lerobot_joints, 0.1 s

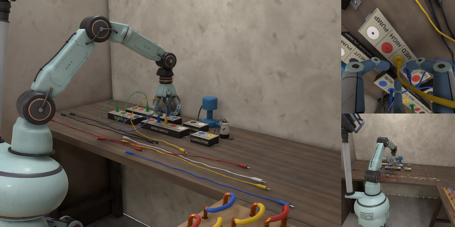R joints 16 26 83 4 59 -127, 521 -144 77, 0 0 -100, -34 94 0, 40, tips 0 -28 132, 24 14 133, -24 14 132. Torso joints 134. Base. Camera -760 -1315 560, 72 64 -26, 66 -75 -1
{"j1.pos": 15.7, "j2.pos": 26.3, "j3.pos": 83.2, "j4.pos": 4.0, "j5.pos": 59.2, "j6.pos": -127.1, "grip.pos": 28, "thumb_x.pos": 0.0, "thumb_y.pos": -28.1, "thumb_z.pos": 132.3, "index_x.pos": 24.2, "index_y.pos": 13.7, "index_z.pos": 132.7, "middle_x.pos": -23.9, "middle_y.pos": 13.6, "middle_z.pos": 132.2, "t1.pos": 133.8, "forward.pos": 0.0, "left.pos": 0.0, "turn_left.pos": 0.0}

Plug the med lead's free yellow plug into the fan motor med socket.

{"j1.pos": 15.9, "j2.pos": 24.4, "j3.pos": 81.9, "j4.pos": 3.9, "j5.pos": 62.5, "j6.pos": -127.1, "grip.pos": 28, "thumb_x.pos": 0.0, "thumb_y.pos": -28.1, "thumb_z.pos": 132.3, "index_x.pos": 24.4, "index_y.pos": 13.6, "index_z.pos": 132.7, "middle_x.pos": -24.0, "middle_y.pos": 13.6, "middle_z.pos": 132.2, "t1.pos": 133.8, "forward.pos": 0.0, "left.pos": 0.1, "turn_left.pos": 0.0}
